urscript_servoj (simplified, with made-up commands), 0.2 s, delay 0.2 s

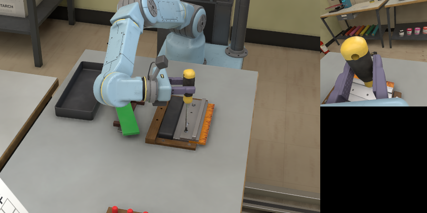R joints 18 60 30 53 9 128 26, 666 108 166, -36 93 -7, 93 36 1, 30. Torso joints 411. Camera 1795 258 903, -80 -16 -57, -21 98 3
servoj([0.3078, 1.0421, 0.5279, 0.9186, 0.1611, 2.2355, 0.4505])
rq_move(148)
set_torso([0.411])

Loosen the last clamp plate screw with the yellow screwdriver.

servoj([0.2698, 1.1412, 0.6178, 0.7297, -0.0994, 2.4721, 0.3787])
rq_move(255)
